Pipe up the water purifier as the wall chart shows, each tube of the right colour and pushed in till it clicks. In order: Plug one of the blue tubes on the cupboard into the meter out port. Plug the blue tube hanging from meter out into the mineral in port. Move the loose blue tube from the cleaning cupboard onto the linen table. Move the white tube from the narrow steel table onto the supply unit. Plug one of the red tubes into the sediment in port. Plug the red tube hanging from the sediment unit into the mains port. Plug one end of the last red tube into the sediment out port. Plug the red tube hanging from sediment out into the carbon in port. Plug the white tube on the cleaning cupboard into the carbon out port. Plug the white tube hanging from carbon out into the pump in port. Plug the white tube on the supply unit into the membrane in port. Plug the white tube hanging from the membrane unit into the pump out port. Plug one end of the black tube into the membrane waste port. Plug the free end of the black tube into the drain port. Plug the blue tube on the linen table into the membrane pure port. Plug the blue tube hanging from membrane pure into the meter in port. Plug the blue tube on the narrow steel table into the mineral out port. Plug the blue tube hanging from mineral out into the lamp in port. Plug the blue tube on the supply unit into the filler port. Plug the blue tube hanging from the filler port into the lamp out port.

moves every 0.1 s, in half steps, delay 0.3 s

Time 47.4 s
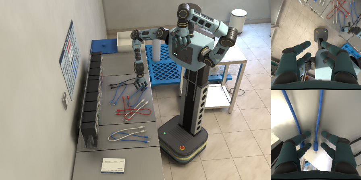C542 R489864657499600500416500554025t519480631i519522631m481522631r481479631e487776726 L555710574500600500436500577025t519521631i519479631m481479631r481521631e620693565

Rt500505500
Rt500505500i500494500m500495500r500505500
Rt500505500i500494500m500495500
Rt500505500m500494500r500505500
Rt500505500i500494500r500505500
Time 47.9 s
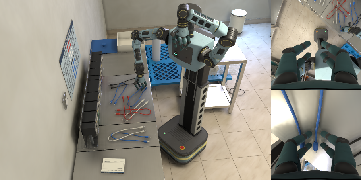C542 R489863657499600500416499554019t519484631i519519631m481521631r481481631e487776726 L555710574500600500436500577025t519521631i519479631m481479631r481521631e620693565

Rt500505500i500494500m500494500r500505500
Rt500505500i500494499r500505500
Rt500505500i500493499m500494499r500505500
Rt500505500i500493499m500493499r500505500
Rt500505500i500494500r500505500
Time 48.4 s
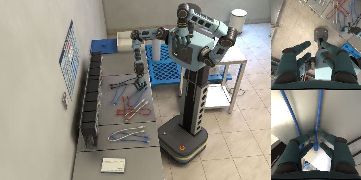C542 R489863657499600500416499554009t519491631i519516632m481518632r481486631e487776726 L555710574500600500436500577025t519521631i519479631m481479631r481521631e620693565

Rt500505500m500499500r500501500
Rt500505499i500493499
Rt500503499i500496498m500496499r500502499
Rt500507496i500488495m500488496r500510496
Rt500512494i500481492m500481493r500517493
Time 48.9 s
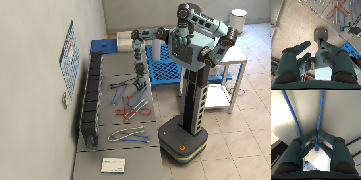C542 R489863657499600500416499554002t518495632i519514632m481517632r481489632e487776726 L555710574500600500436500577025t519521631i519479631m481479631r481521631e620693565

Rt500515492i500476489m500477490r500521490
hold
hold
R497474494
R491438484501498498500
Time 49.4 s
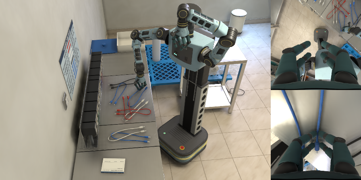C542 R489863657499600500416499554002t518496632i519514632m481516631r481491631e487776726 L555710574500600500436500577025t519521631i519479631m481479631r481521631e620693565

R476406464500478500500
R468396446500454500500e476482473
R462398433500432500500
R457402426500420500500
R453406424500414500500
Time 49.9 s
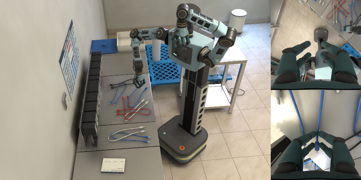C542 R486853653499600500412500547001t518496632i519514632m481516631r481491631e486774726 L554710574500600500436500577025t519521631i519479631m481479631r481521631e620693565

R454406422500414500500
R454406422500414500500
R455406425500414500500
R459404429504414502500
R463400434506414506500
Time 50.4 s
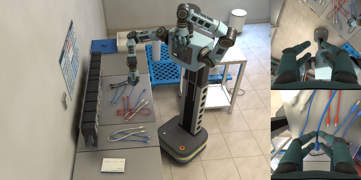C542 R476831637500600499401500487001t518496632i519513632m481516631r481491631e479773715 L554710574500600500436500577025t519521631i519479631m481479631r481521631e620693565

R467396440510416510500e478460412
R471396445515416515500e479434418
R473392449514416519500e483412431
R474390451511418522500e489402441
R473390453507418524500e497410455
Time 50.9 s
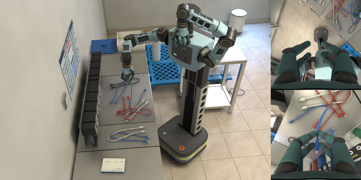C542 R466809622496600503430500428001t519496632i519513632m481516631r481491631e473769697 L554710574500600500436500577025t519521631i519479631m481479631r481521631e620693565

R473390453504418525500e503416465
R473390453502418526500e506428476
R472390455500418525500e508440482
R472392455495418525500
R472392455493422526500
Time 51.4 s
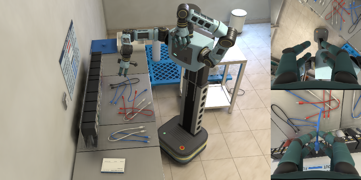C542 R459785610476597502488500401001t519496632i519513632m481516631r481491631e471750684 L555710574500600500436500577025t519521631i519479631m481479631r481521631e620693565

R470382458490442526500
R470376472488466530500
R478390522484486532500
R492414580483496534500
R503438627482500533500e502502633
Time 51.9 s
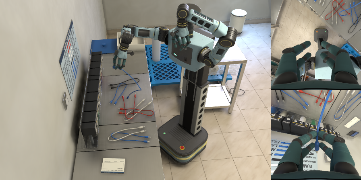C542 R451759600462591481543499410001t519496632i519513632m481516631r481491631e473738681 L554710574500600500436500577025t519521631i519479631m481479631r481521631e620693565

R508456651484502530500
R509466658485502526500
R510470656488502525500
R510472652491502520500
R511472650495502513500
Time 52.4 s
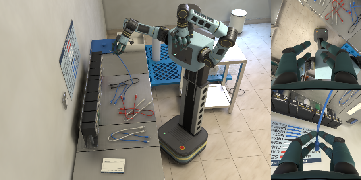C542 R450742620441575469546499411001t519496632i519513632m481516631r481491631e474736701 L555710574500600500436500577025t519521631i519479631m481479631r481521631e621693565

R512470653
R511468654
R511468654
R512468653
R510468652
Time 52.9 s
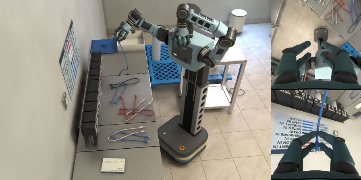C542 R451735654432564465546500411001t519496632i519513632m481516631r481491631e487744732 L554710574500600500436500577025t519521631i519479631m481479631r481521631e620693565

R510468647
R510472631
R510478606e530526516
R507488566
hold
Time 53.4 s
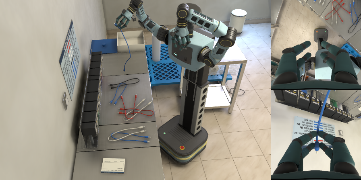C542 R454727688432564465546500411001t519496632i519513632m481516631r481491631e504754748 L554710574500600500436500577025t519521631i519479631m481479631r481521631e620693565

R503498506
hold
hold
hold
hold
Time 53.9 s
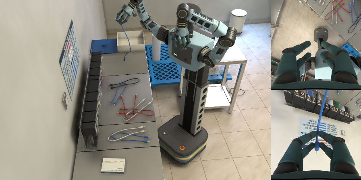C542 R454725700432565465546500411001t519496631i519513632m481516631r481491631e509757750 L554710574500600500436500577025t519521631i519479631m481479631r481521631e620693565

hold
R505498498
hold
hold
hold
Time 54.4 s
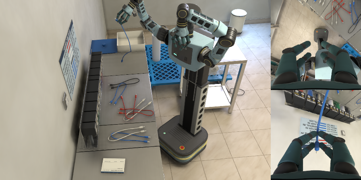C542 R454725700432565466545500411001t519496631i519513632m481516631r481491631e508757750 L554710574500600500436500577025t519521631i519479631m481479631r481521631e620693565

hold
hold
hold
hold
hold
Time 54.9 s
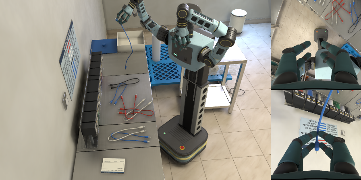C542 R455725699432565466545500411001t519496631i519513632m481516631r481491631e508757750 L554710574500600500436500577025t519521631i519479631m481479631r481521631e620693565

hold
hold
hold
hold
hold
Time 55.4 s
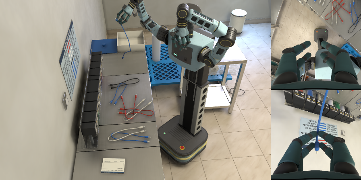C542 R455725699432565466545500411001t519496631i519513632m481516631r481491631e508757750 L554710574500600500436500577025t519521631i519479631m481479631r481521631e620693565

hold
hold
hold
hold
hold
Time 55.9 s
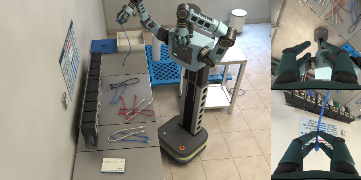C542 R455725699432565466545500411001t519496631i519513632m481516631r481491631e508757750 L554710574500600500436500577025t519521631i519479631m481479631r481521631e620693565

hold
hold
hold
hold
hold
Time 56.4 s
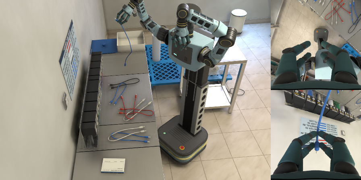C542 R455725699432565466545500411001t519496631i519513632m481516631r481491631e508757750 L554710574500600500436500577025t519521631i519479631m481479631r481521631e620693565

hold
hold
hold
hold
hold
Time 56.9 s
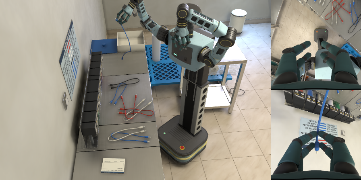C542 R455725699432565466545500411001t519496631i519513632m481516631r481491631e508757750 L554710574500600500436500577025t519521631i519479631m481479631r481521631e620693565

hold
hold
hold
hold
hold
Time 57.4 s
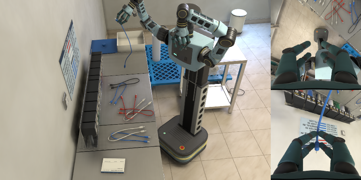C542 R455725699432565466545500411001t519496631i519514632m481516631r481491631e508757750 L554710574500600500436500577025t519521631i519479631m481479631r481521631e620693565

hold
R505502503
R505524516503508495500e527504513
R504550534504518489500e557506525
R501582556509530475500e586494534
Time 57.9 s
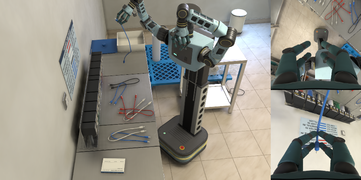C542 R455725699432565466545500411001t519496631i519514632m481516631r481491631e508757750 L554710574500600500436500577025t519521631i519479631m481479631r481521631e620693565

R502602572513538464500e598476534
R500614578514542453500e594460529
R500618578514542450500e574454516
R503624565510538449500e546462507
R507630550508530448500e520476502
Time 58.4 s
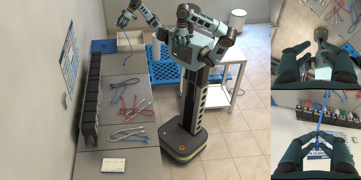C542 R454742710439578482528499404001t519496631i519514632m481516631r481491631e522757755 L554710574500600500436500577025t519521631i519479631m481479631r481521631e620692565

R511636522507518447500e498482499
R516642500507508447500e483486498
R520644484506502448500e471486495
R523642479504502452500e463490493
R522642476503500465500e471496495
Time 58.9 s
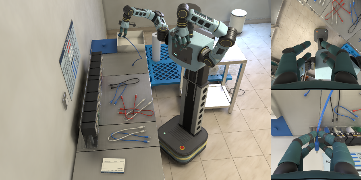C542 R456772722473596498504499400001t519496631i519514632m481516631r481491631e532749757 L554710574500600500436500577025t519521631i519479631m481479631r481521631e620693565

R517640473502500480500e477504496
R493628459
R463612443
R431590427
R409572417
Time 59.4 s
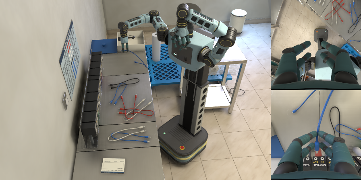C542 R460805717502600500504500400001t519496631i519513632m481516631r481491631e525748756 L554710574500600500436500577025t519521631i519479631m481479631r481521631e620692565

R393556413
R388544417
R395530437
R411520462
R443510482
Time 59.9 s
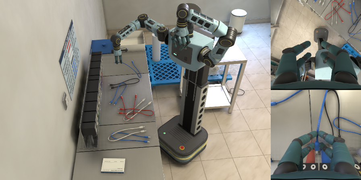C542 R441824701504600501503500400001t519496631i519513632m481516631r481491631e503751746 L554710574500600500436500577025t519521631i519479631m481479631r481521631e620692565

hold
hold
hold
hold
hold
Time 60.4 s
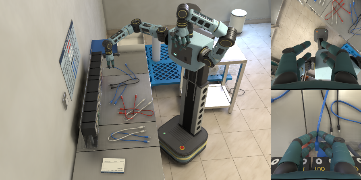C542 R427829695503600500504500400000t519496631i519513632m481516631r481491631e488755734 L554710574500600500436500577025t519521631i519479631m481479631r481521631e621693565

hold
R500496500
R500496500
hold
hold
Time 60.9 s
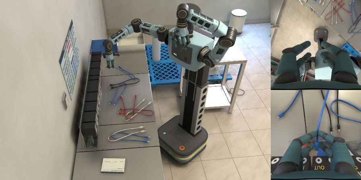C542 R426829695502600500504500400001t519496631i519513632m481516631r481491631e488755734 L554710574500600500436500577025t519521631i519479631m481479631r481521631e620692565

R489496496t500517491i500474486m500474488r500523487
R474496493499498497500t500524485i500464477m500464479r500533478
R467494489t500525484i500462475m500463477r500535476
R466494488500496496500t500525483i500462474m500463476
R473496492
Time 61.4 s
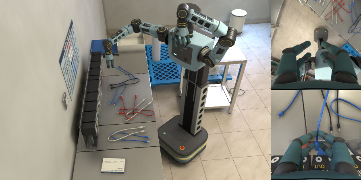C542 R425828695502600500504500400000t519496631i519513632m481515631r481491631e488755734 L554710574500600500436500577025t519521631i519479631m481479631r481521631e620692565

R478496495
R482498499
R484496500
R482498499r500535475
R479498497
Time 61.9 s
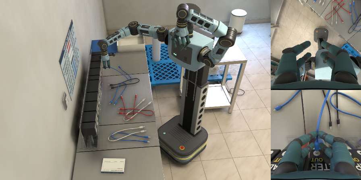C542 R417828693505600500506500400000t519496631i519512632m481515631r481491631e482757727 L554710574500600500436500577025t519521631i519479631m481479631r481521631e620692565

R477500496
R476500498
R480500498
hold
R493500501
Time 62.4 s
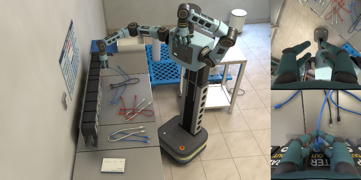C542 R414827693505600500506500400000t519496631i519512632m481515631r481491631e480758723 L555710574500600500436500577025t519521631i519479631m481479631r481521631e620692565

R499500502
R500500500
hold
hold
hold
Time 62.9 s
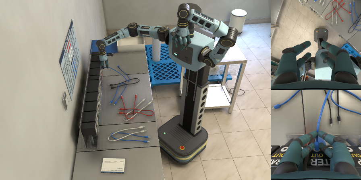C542 R414827693505600500506500400000t519496631i519512632m481515631r481491631e480758722 L555710574500600500436500577025t519521631i519479631m481479631r481521631e620692565

Rt500521486i500466478m500466480r500531479
Rt500507494i500481490m500480491r500516491
Rt500489499i500501498m500499498r500496499
Rt500483500i500509499m500506500r500488500
Rt500483501i500511500m500507500r500488500
Rt500489501i500510501m500507501r500489501
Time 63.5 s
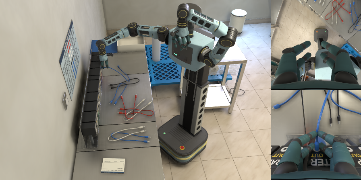C542 R414827693505600500506500400001t519495631i519512631m481515631r481490631e480758723 L555710574500600500436500577025t519521631i519479631m481479631r481521631e620692565

Rt500497500i500504500m500503500r500496500
Ri500501500
Rm500499500r500501500
Rt500501500
hold
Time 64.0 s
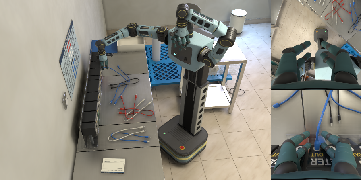C542 R413828693504600500506500400027t519478631i519521631m481522631r481478631e480758723 L554710574500600500436500577025t519521631i519479631m481479631r481521631e620692565

hold
R509484500
R520456502
R536436513499512502500
R557434534499534502500
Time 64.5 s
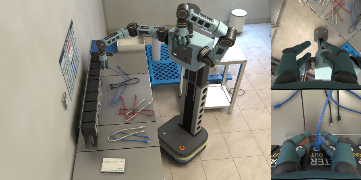C542 R413828693504600500506500400026t519479631i519521631m481521631r481479631e480758723 L554710574500600500436500577025t519521631i519479631m481479631r481521631e620692565

R567454565499554502500
R566486596499570502500
R559512617500578500500e575488576
R554526626500582500500e574492564
R548544616500582500500e566496550
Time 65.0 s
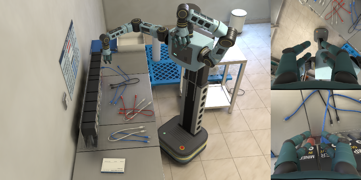C542 R423817700502600499484499401026t519479631i519521631m481521631r481479631e488754734 L555710574500600500436500577025t519521631i519479631m481479631r481521631e621692565

R540572593502582501500e546496532
R533600573502580501500e521500516
R528618561502580501500e503502504
R522616551502570501500e489506494
R520600543502550501500e483508489
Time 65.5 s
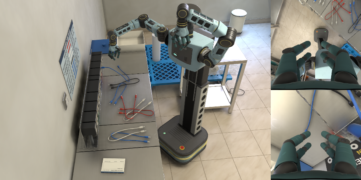C542 R434827724500600499428499430026t519479631i519521631m481521631r481479631e504752747 L555709574500600500436500577025t519521631i519479631m481479631r481521631e620693565

R515570531501530503500e485506490
R509536516e494504494
Re499502497
R504500502502500501500
hold
